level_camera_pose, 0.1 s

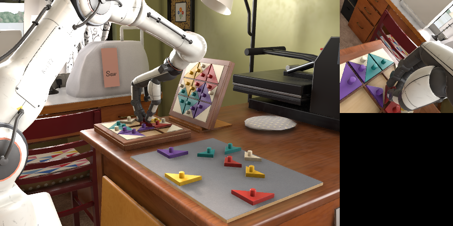R -85 307 1177, -9 99 11, -82 -14 56, 1, tips 22 54 176, 34 76 178, 9 77 178, -15 61 79, -31 59 72. Camera 371, 0 24 97, 100 0 0
R479577544491599511418486556001t500500500i500500500m500500500r500500500l500500500

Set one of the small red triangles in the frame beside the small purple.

R479578544491599511418487556000t498506498i500499500m500495497l501500500
